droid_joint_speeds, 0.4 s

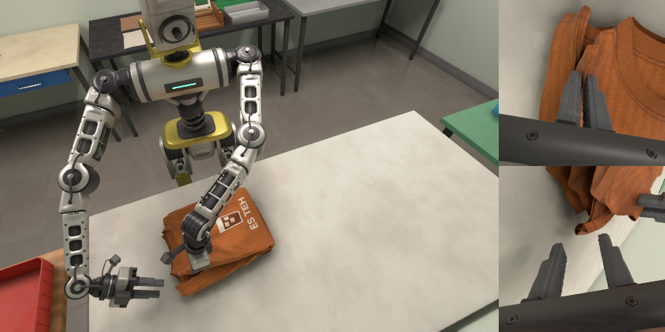R joints 63 30 -93 25 -22 72 -48, 570 -222 69, 15 84 -53, -34 54 77, 36. L joints 73 -10 -90 39 80 -64 -31, 548 -99 93, 13 -22 -97, -98 -17 -9, 5. Torso joints 484. Base. Camera 862 19 912, -61 14 -78, 27 96 -4

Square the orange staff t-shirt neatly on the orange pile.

[0.00, 0.00, 0.00, 0.00, 0.00, 0.00, 0.00, 0.67, 0.05, 0.13, 0.00, 0.29, -0.04, -0.06, 0.18, 0.98, 0.000, 0.000, 0.000, 0.000]
